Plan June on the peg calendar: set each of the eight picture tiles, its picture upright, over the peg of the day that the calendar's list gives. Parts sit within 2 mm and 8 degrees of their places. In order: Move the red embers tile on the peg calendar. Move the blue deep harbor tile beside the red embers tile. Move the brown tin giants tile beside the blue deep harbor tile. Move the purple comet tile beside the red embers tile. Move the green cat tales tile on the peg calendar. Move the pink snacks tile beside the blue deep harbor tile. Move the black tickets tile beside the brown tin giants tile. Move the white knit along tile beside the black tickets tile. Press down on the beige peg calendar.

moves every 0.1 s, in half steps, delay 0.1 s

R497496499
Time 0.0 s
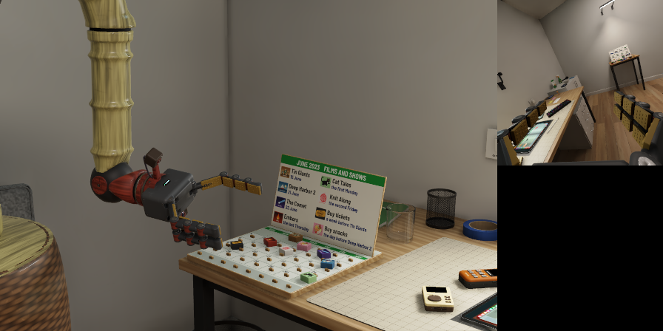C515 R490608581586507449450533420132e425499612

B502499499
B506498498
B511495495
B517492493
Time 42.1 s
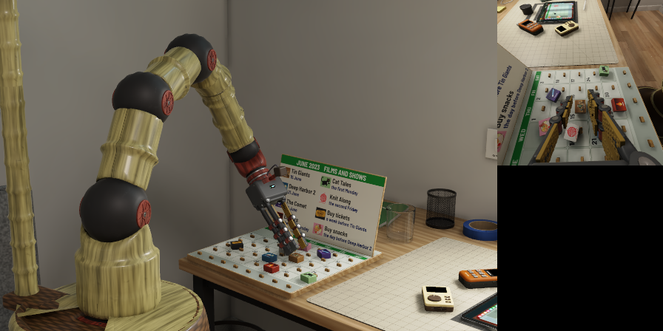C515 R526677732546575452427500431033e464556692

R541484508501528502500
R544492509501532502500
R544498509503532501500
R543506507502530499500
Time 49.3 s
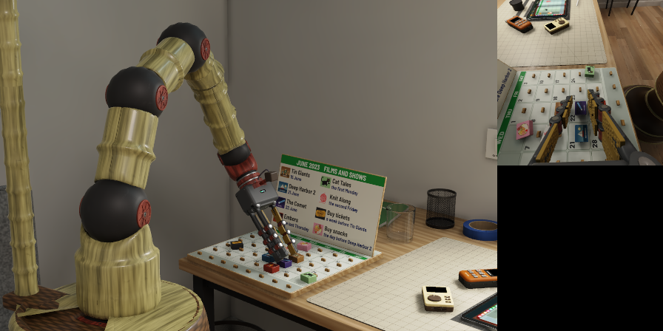C515 R519678723544577454428500430032e460550687

R519476460500506500500
R528484450500510500500
R531492439500512500500
R533498434500512500500
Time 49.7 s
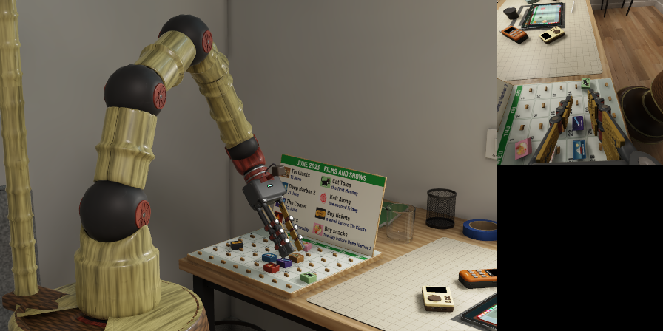C515 R523673715542577452425500434032e462545682

R531504439500512500500
R528510445500510500500
R521516459500508500500
R514518469500506500500
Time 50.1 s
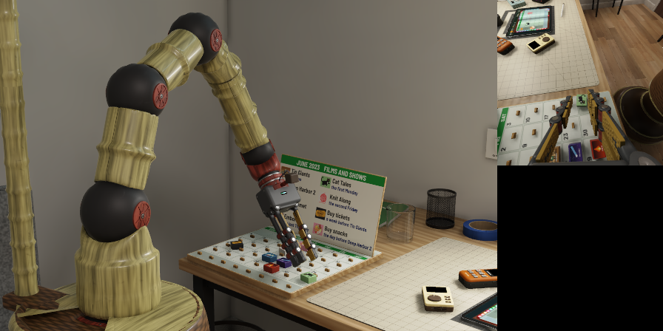C515 R529675703538577449420500440033e467544677

R506512484
hold
hold
hold
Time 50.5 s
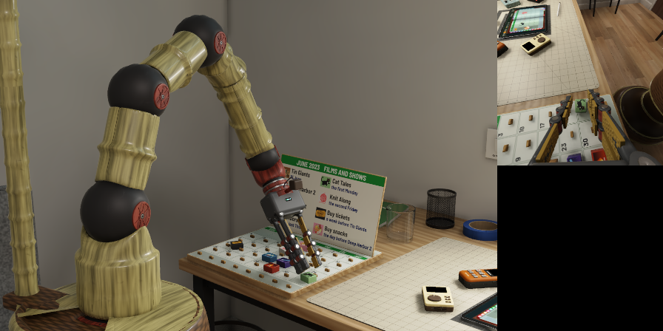C515 R530678701537577448419500442032e469545677

R501496497
R501500497
R501508497500502500500
R501516497
R501520497
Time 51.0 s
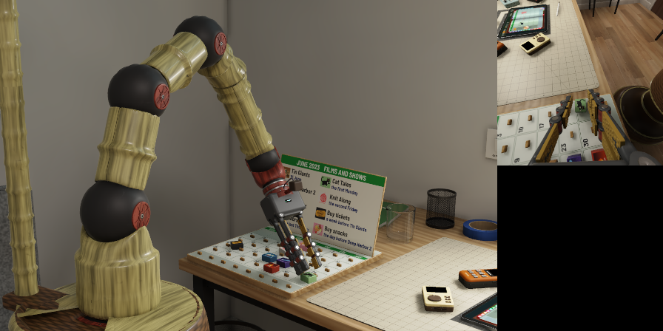C515 R531678701536577448418500442033e469546677

R501516497500500500483
hold
R499500498
hold
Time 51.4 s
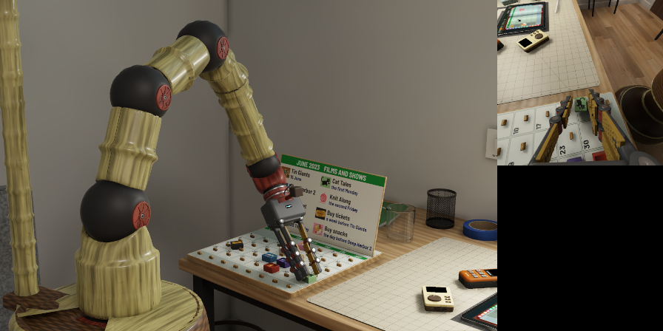C515 R531682700536577447418499443032e470548679

hold
hold
hold
hold
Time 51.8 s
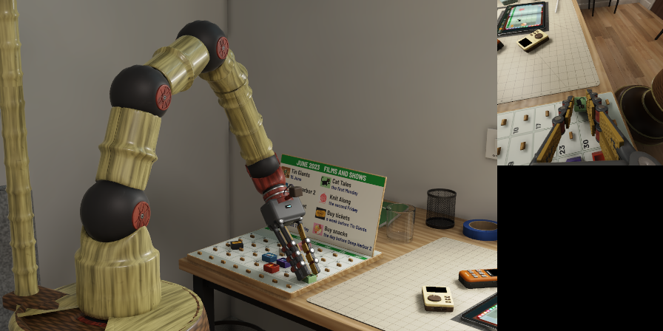C515 R530682701536577448418499442025e470548679

hold
R501478497
R500460500
R498454505503492501500
